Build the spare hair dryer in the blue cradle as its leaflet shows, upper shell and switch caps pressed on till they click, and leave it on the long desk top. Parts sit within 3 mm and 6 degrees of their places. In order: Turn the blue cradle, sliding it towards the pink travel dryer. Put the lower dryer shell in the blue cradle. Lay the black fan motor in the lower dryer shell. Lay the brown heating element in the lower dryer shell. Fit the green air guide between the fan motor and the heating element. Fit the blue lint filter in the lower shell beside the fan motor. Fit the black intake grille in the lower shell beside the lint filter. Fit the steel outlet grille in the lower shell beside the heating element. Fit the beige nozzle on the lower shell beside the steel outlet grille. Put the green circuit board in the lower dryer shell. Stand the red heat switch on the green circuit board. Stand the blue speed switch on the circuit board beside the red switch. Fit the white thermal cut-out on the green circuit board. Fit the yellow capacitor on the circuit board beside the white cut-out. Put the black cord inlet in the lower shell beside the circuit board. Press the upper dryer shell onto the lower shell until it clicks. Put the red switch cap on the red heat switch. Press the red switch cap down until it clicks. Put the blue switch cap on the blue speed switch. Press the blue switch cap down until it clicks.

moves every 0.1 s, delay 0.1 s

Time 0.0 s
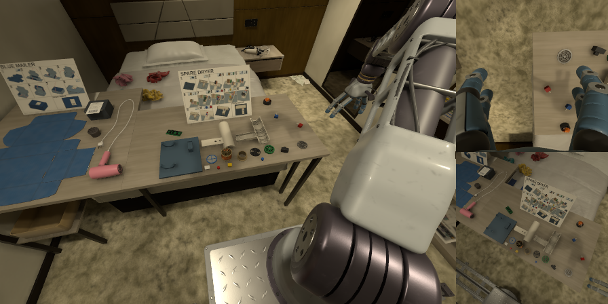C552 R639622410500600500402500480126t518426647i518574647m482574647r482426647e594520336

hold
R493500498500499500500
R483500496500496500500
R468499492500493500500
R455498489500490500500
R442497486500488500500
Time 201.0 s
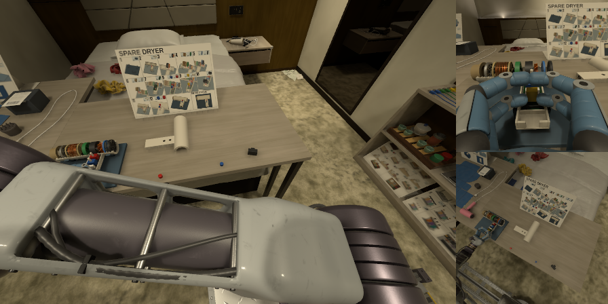C552 R380618327484508598599500517000t518490628i518504626m482514631r482486631e445535261

R500501501492499502500t500496502
R501502501492499502500t500501500i500499500m500492496r500508496
R500502501t500506497i500492495m500487492r500514492
R500503501500500500500t500508496i500488493m500484490r500517490
R500502501502500500500i500491494
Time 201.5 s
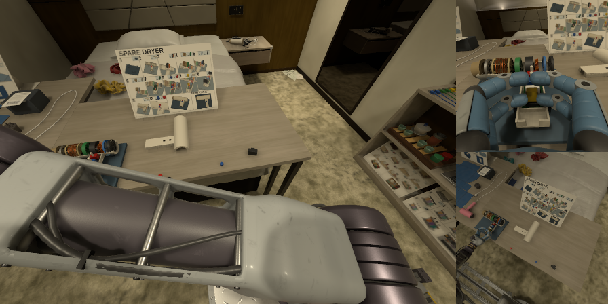C552 R380619327482516597598503518000t518491628i518504627m482514631r482486631e446531262

R501503500505500500500t500501499i500498499m500488493r500512493
R501503499508500500500t500497502i500504502m500494497r500506497
R500503498509500499500t500495502i500506503m500496498r500504498
R499504497508500499500t500496502
Rt500501500i500499500m500492496r500508496
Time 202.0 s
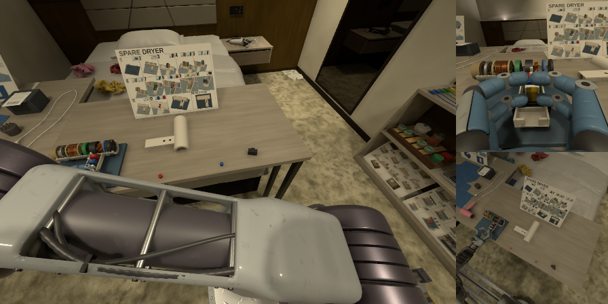C552 R380619327482504598598500518005t518487629i518508629m482514631r482486631e444538261

R500503498502500500500t500506497i500491495m500486492r500514492
Rt500508495i500488493m500484490r500516490
Rt500506496i500491494
Rt500502499i500498499m500488493r500512493
R500502500t500497502i500504502m500494497r500506497
R500501500t500495503i500506503m500496498r500504498
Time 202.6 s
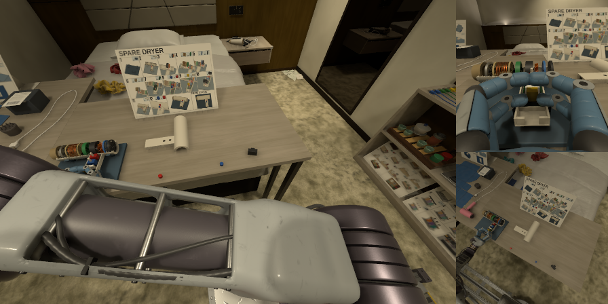C552 R380619327482502598598500518000t518491627i518503626m482514631r482486631e444539261

R500499500t500496502
R500498499t500501500i500500499m500492496r500508496
R500498499t500506496i500492495m500486492r500513492
R500497500t500508495i500489493m500483490r500516490
Ri500491495
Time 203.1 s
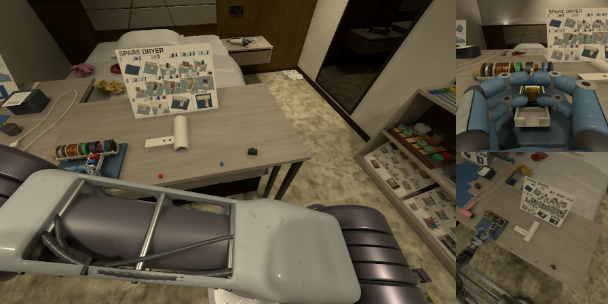C552 R380619326482502598598500518000t518491628i518504626m482514631r482486631e444538261

R500499500t500503499i500495498m500485491r500515491
Rt500499501i500501501m500491495r500509495
Rt500495503i500506503m500496498r500504498
hold
R500499500497500499500t500498501i500503502m500495498r500505498
R500498501493500499500t500504498i500495497m500489494r500511494
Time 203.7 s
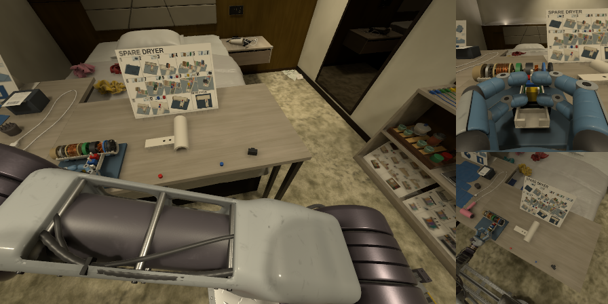C552 R380618326482503598598500518005t518487630i518508628m482514631r482486631e444537261

R500497502490500499500t500508495i500489493m500484490r500516490
R500498502490501499500
R500499501492501500500t500504498i500494497m500485491r500515491
R500501501493500501500t500499501i500501501m500491495r500509495
R500502501t500496502i500505503m500496498r500504498
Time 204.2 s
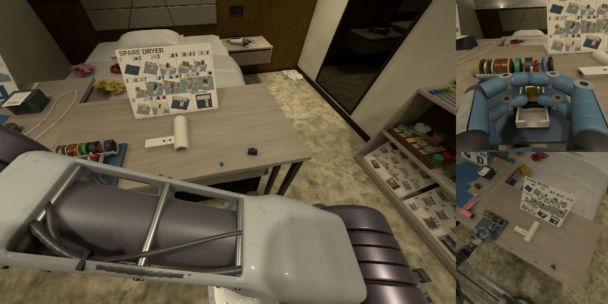C552 R380618327483519597598502517000t518491627i518504626m482514631r482486631e447529262

R500502501t500495502i500506503
R500503501t500498501i500503501m500495497r500505497
R500503501501500501500t500504498i500495497m500489494r500511494
R500503500505500500500t500508495i500489493m500484490r500516490
R500502499508500500500t500507496
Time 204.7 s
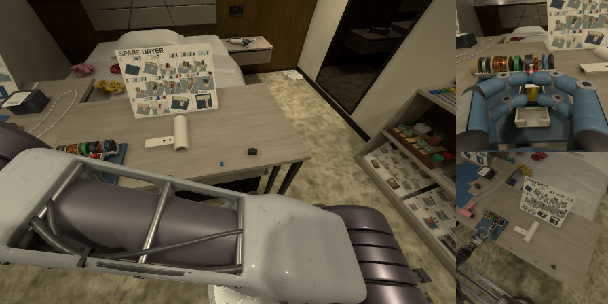C552 R380619328482519597598503517000t518490628i518506627m482514631r482486631e447530262

R500503497509500499500t500503498i500494497m500485491r500515491
R500503497508500499500t500499501i500501501m500491495r500509495
R500503497505500499500t500496503i500505503m500496498r500504498
R500503499502500500500t500496503i500506503
R500503499501500500500t500498501i500503501m500495497r500505497
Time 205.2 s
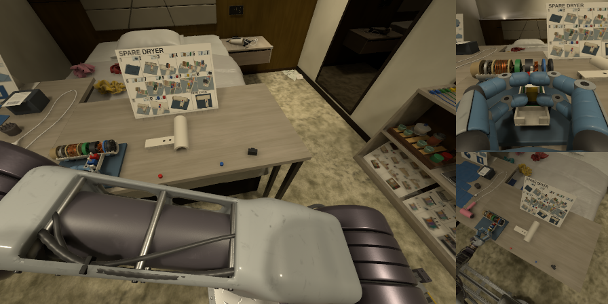C552 R380619327483507598598500517003t518488629i518507628m482514631r482486631e444537261

Rt500503498i500495497m500489494r500511494
Rt500508495i500489493m500484490r500516490
hold
R501501500t500504498i500495497m500485491r500515491
R501500500t500499501i500500501m500491495r500509495
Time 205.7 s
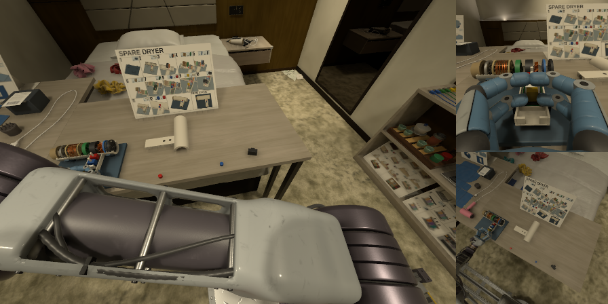C552 R380619327483506598598500517000t518491627i518504626m482514631r482486631e444537261

R500499500t500496502i500505503m500496498r500504498
R500498500t500496502i500505503
R500497500t500498501i500503502m500495498r500505498
R500497500t500503498i500495497m500489494r500511494
R500498500t500508496i500489493m500484490r500516491
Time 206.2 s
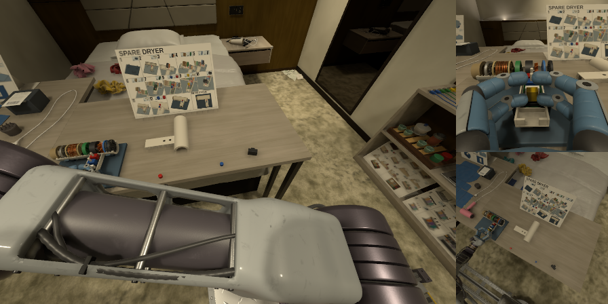C552 R380618327483506598598499517004t518488629i518508629m482514631r482486631e445536261

Rm500483490r500516490
Rt500504498i500495497m500484491r500515491
Rt500499501i500500501m500490495r500509496
Rt500496502i500505503m500496498r500504498
R500499500496500500500t500495502i500506503
R500499501492501499500t500498501i500503501m500495497r500505497
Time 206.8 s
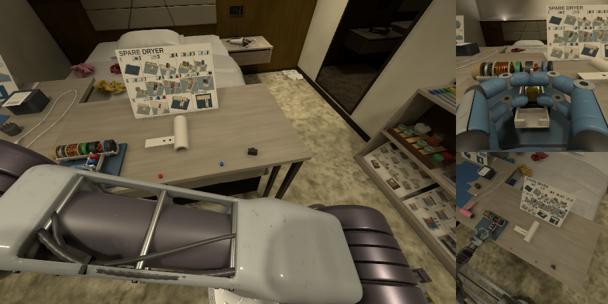C552 R380618327483506598598499517000t518490628i518505627m482514631r482486631e445536261

R499498502490501499500t500503498i500495497m500489494r500511494
R499500503489501499500t500508495i500489492m500484490r500516490
R500499502489501499500t500507496i500490493m500483490
R500500502489501499500t500504498i500495497m500484491r500515491
R500500501493501500500t500499501i500501501m500491495r500509495
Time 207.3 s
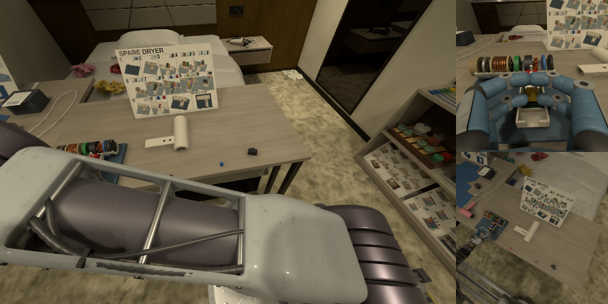C552 R380618327485523596599501516000t518491627i518504626m482514631r482486631e447528262

R500501501497501501500t500496503i500505503m500496498r500504498
R500502500499500501500t500495502i500506503
R500503500t500498501i500503501m500495497r500505497
Rt500504498i500495497m500489494r500511494
R501502500t500508495i500489493m500484490r500516490
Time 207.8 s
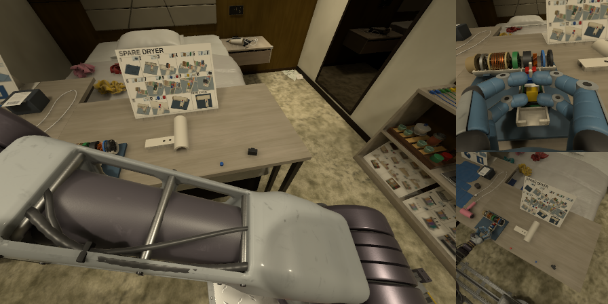C552 R380619328485529595599502515005t518487629i518508628m482514631r482486631e448526263

R500501501500500499500t500507496m500483490
R499501501500500498500t500503498i500494497m500485491r500515491
R499501502500500498500t500499501i500500501m500491495r500509495
R499501501500500498500t500496503i500505503m500496498r500504498
Rt500495502i500506503
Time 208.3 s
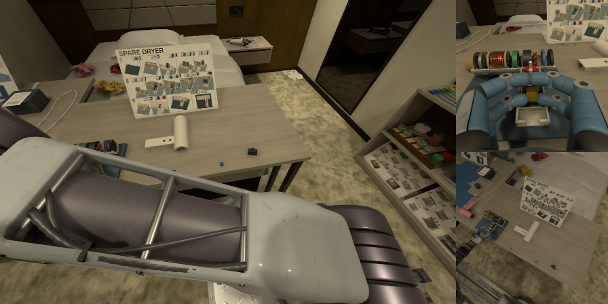C552 R380620328486529595599500515000t518491628i518504627m482514631r482486631e448527263

R500501500501500499500t500498501i500503502m500495497r500505498
Rt500504498i500495497m500489494r500511494
R500502500t500508496i500489493m500483490r500516491
hold
Rt500503498i500494497m500484491r500515492
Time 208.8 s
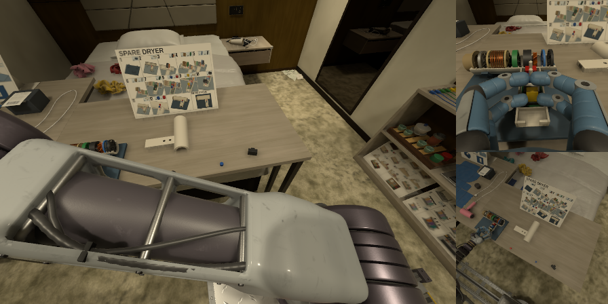C552 R380620328486529595599499515000t518491628i518504626m482514631r482486631e448528263

Rt500499500i500500501m500491495r500509495
Rt500496502i500505503m500496498r500504498
R500501500t500496502i500506503
Rt500491508i500511508m500504506r500495506
Rt500469518i500537520m500530517r500470517
Rt501445517i500559518m500552517r500448517
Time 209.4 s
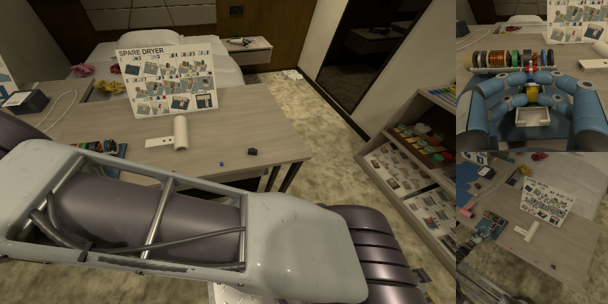C552 R380620328486529595599499515023t518479638i518517637m482519637r482483636e448528263

Rt501449509i500556509m500556509r500442510
R500503501500500500500t501471501m500537499r500457499
Rt500487498i500515497r500483497
Rm500504499r500496499
Rr500501500
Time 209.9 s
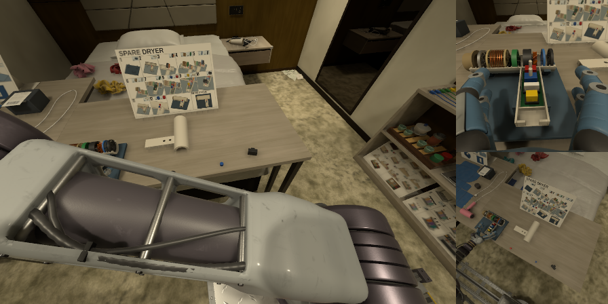C552 R380620328486529595599499515126t519428647i518573647m482574647r482425646e448528263

Rt500502500i500499500m500499500r500502500
R501491500t500508500i500495500m500495500r500505500
R503481500499501502500t500511500i500491500m500492500r500508500
R509477502496506507500t500511500i500490500m500490500r500510500
R517481504493512513500t500508500i500489500m500490500r500511500
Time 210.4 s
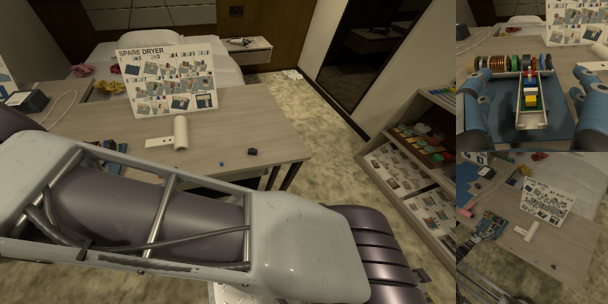C552 R382614329488531594599503512113t519437647i518565647m482566647r482434647e450522263

R523488506492518518500t500506500i500490500m500490500r500511500
R527496507491521521500t500504500i500489500m500490500r500511500
R528501508492522522500t500505500i500489500m500489500r500511500
R528500507493522522500t500505500i500489500m500489500r500511500
R528501507494523522500t500507499i500489496m500489498r500511496
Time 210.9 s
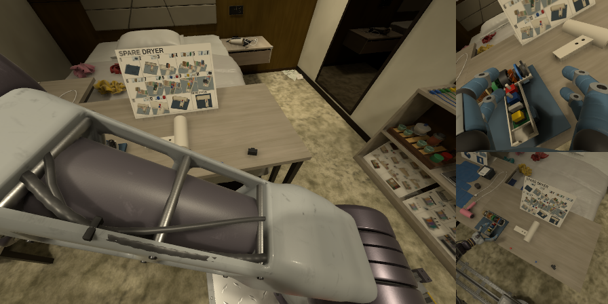C552 R394612331505542591591535479090t518445647i518551647m482552647r482449647e454516266

R528501507494524522500t500507500i500489492m500489494r500512492
R527501508495524521500t500508500i500489488m500489489r500511488
R527501507496524521500t500508496i500490487m500490486r500510487
R527501508498525521500t500509493i500496493m500496493r500504493
R527501507498525520500t500509490i500497496m500497494r500503496
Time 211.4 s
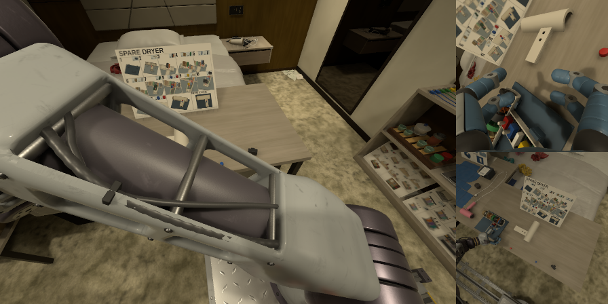C552 R410613335525556579549563440058t518458643i518532632m482533633r482468632e459509272

R527501507499525519500t500509488i500499498m500498497r500501498
R527501507500526519500t500504494
R527501507500527519500t500502496i500499499
R527501507501527518500t500501497
R526501507502527518500t500503498i500499500m500499500r500501500
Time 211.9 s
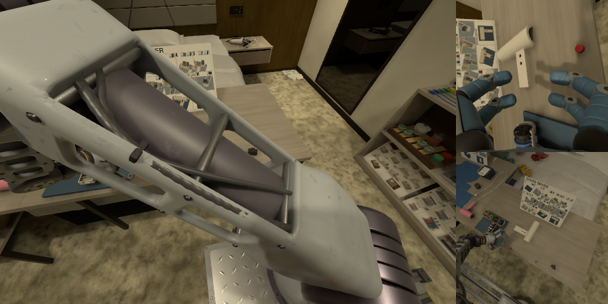C552 R424613338536566566498571429049t518466633i518531631m482531631r482469630e464504278

R526501508502527517500t500503501i500494498m500494498r500506498
R527501507503527517500t500501500i500500501m500499500r500500501
R526501507503527516500i500501500m500501500r500499500
R526501507504528515500t500500498i500503501r500497501
R526501507504528515500
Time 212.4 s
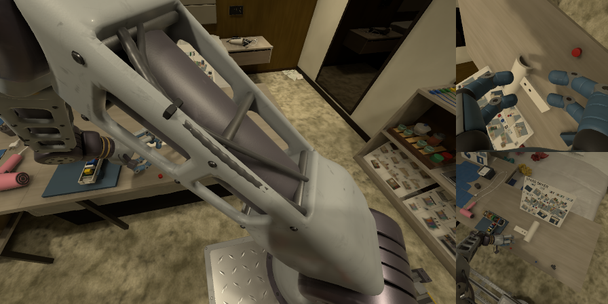C552 R438614341543576550445565447045t518469631i518530631m482530630r482470630e471499284

R526501507505528514500
R527501507505529514500
R526502507505529513500
R526501507505529513500
R526501507505529512500
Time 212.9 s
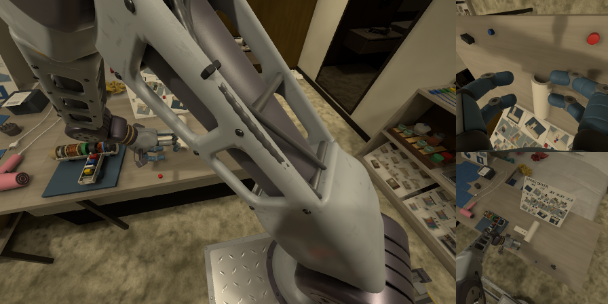C552 R453616345544584532412548496046t518469631i518531631m482531630r482469630e481493292

R526500507506530511500
R526501506506530511500
R526501506506530511500
R526501506506530510500
R525502507506530509500
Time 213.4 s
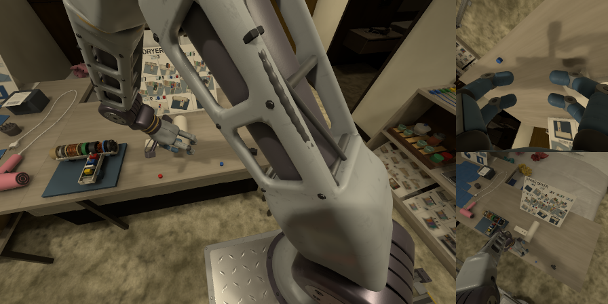C552 R466616348541590518417528549046t518469631i518531631m482531630r482469630e490489298

R525501507506530509500
R526501506505530508500
R526501506505530508500
R526502506506531507500
R526502506506531507500
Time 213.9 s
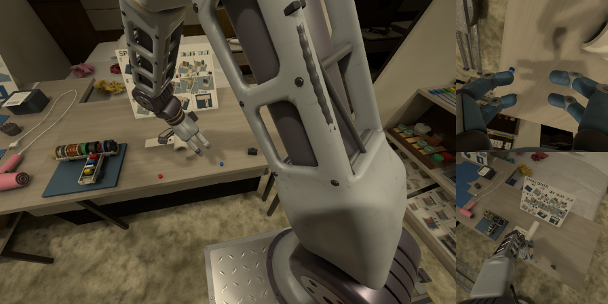C552 R479617351534594507453510588046t518469631i518531631m482531630r482469631e500485302

R525501506506531507500
R525500506506531506500
R525501506505531506500
R525502506505531505500
R525501506505531505500
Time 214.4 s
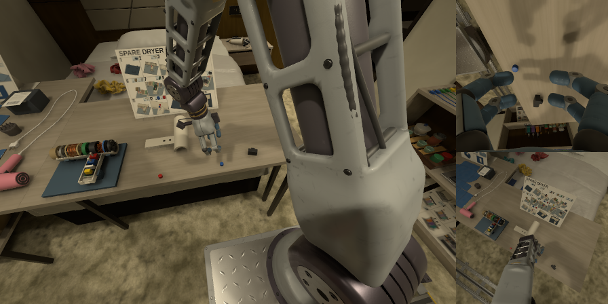C552 R491618354525597500502499600046t518469631i518531631m482531630r482469630e508483305

R525502505505531505500
R526501506505531505500
R525501506505531504500
R525501506504532504500
R525502505504532504500
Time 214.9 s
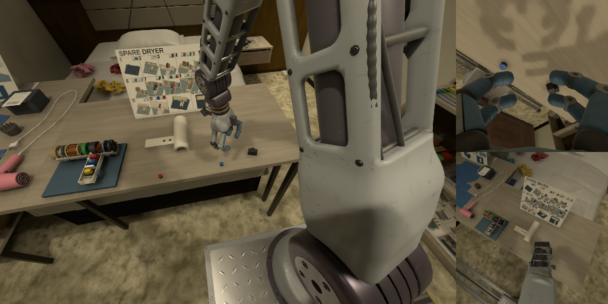C552 R504618357516599497556493582046t518469631i518531631m482531630r482469630e518480307

R525502505504532504500
R524501505504531504500
R525501506504531504500
R525501505503532503500
R524502505503532503500
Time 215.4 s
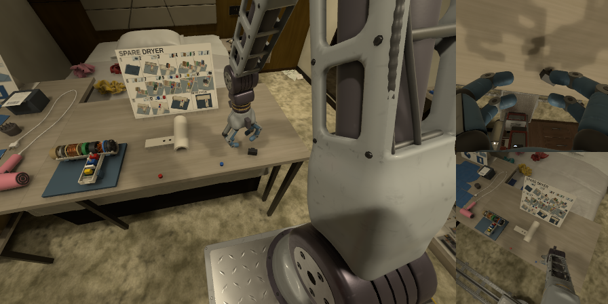C552 R517619360506600497593495537046t518469631i518531631m482531630r482469631e528479309

R522505505503530503500
R521508505503527503500
R517513504502521502500
R512516502501515501500
R506513501501508501500
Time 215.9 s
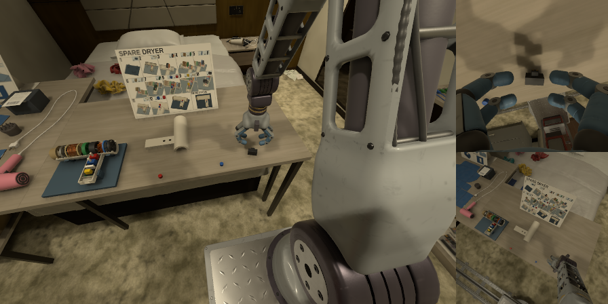C552 R528624362500600500599500488046t518469631i518531631m482531630r482469630e536481313

hold
R501500500500501500500
R500500500
hold
hold
R500502500
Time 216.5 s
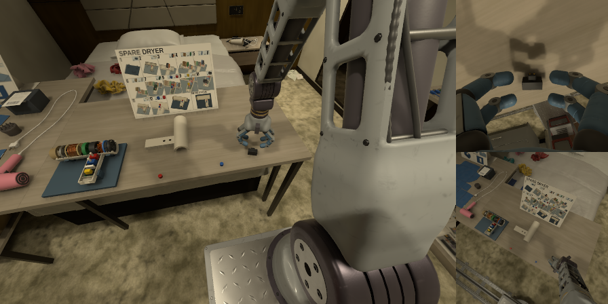C552 R528626362500600500599500485046t518469631i518531631m482531630r482469630e536481315

R500505500
R500508501
R500510500500501500500
R500511500
R500511500
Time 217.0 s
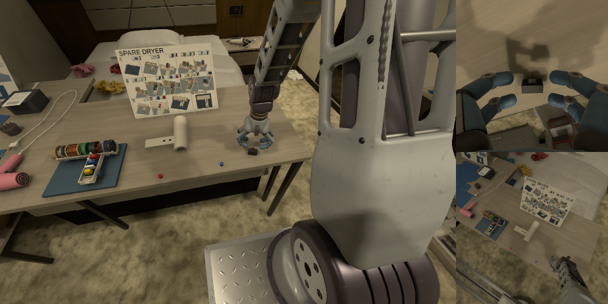C552 R528629362500600500599500484046t518469631i518531631m482531630r482469630e535484318

R500510500
R500508500i500499500m500499500r500501500
R500505500t500503500i500495500m500496500r500504500
R500503500t500506500i500492500m500492500r500508500
Rt500506500i500495500m500490500r500510500
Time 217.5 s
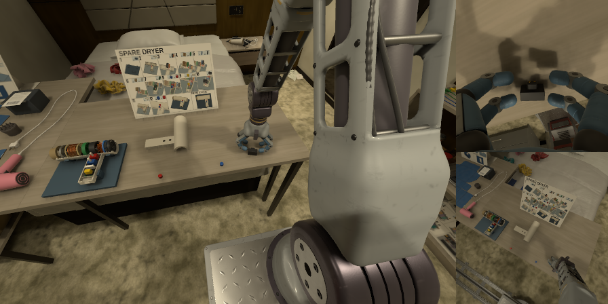C552 R528633362500600500599500484042t518470631i518528631m482529630r482471630e535486320

R500501500t500504500i500495500m500495500r500505500
Rt500503500i500495500m500501500r500499500
Rm500501500r500499500
Rt500503500
Rt500503500
